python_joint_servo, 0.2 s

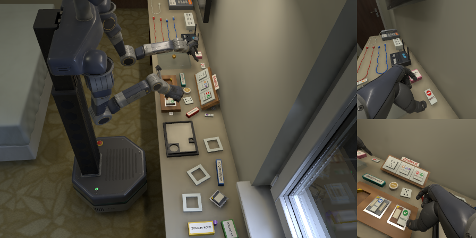R joints 74 -15 -99 104 -13 -65 27, 424 33 106, 0 33 -95, 100 0 0, 40, tips 15 9 125, 15 85 125, 6 44 74, -10 40 66, -22 39 59. L joints 30 25 -23 70 -24 -56 96, 612 410 82, 56 -7 -82, -12 -99 0, 41, tips 15 -8 125, 15 -85 126, 6 -44 75, -10 -40 66, -22 -39 60. Torso joints 626. Base. Camera 252 -1131 1327, 11 63 -77, 99 -11 6
right.servo_j([1.296, -0.257, -1.729, 1.819, -0.235, -1.132, 0.474])
right.gripper.move(0.040)
right.move_thumb(0.015, 0.009, 0.125)
right.move_index(0.015, 0.085, 0.125)
right.move_middle(0.006, 0.044, 0.074)
right.move_ring(-0.010, 0.040, 0.066)
right.move_little(-0.022, 0.039, 0.059)
left.servo_j([0.520, 0.440, -0.395, 1.224, -0.420, -0.983, 1.673])
left.gripper.move(0.041)
left.move_thumb(0.015, -0.008, 0.125)
left.move_index(0.015, -0.085, 0.126)
left.move_middle(0.006, -0.044, 0.075)
left.move_ring(-0.010, -0.040, 0.066)
left.move_little(-0.022, -0.039, 0.060)
torso.move(0.626)
base.move(0.000, 0.000, 0.000)

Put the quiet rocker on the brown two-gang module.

right.servo_j([1.157, -0.133, -1.537, 1.880, -0.028, -1.130, 0.471])
right.move_index(0.016, 0.084, 0.125)
right.move_little(-0.021, 0.039, 0.060)
left.servo_j([0.466, 0.454, -0.397, 1.166, -0.496, -1.004, 1.813])
left.gripper.move(0.042)
left.move_thumb(0.015, -0.009, 0.125)
left.move_middle(0.006, -0.043, 0.074)
left.move_little(-0.021, -0.039, 0.059)
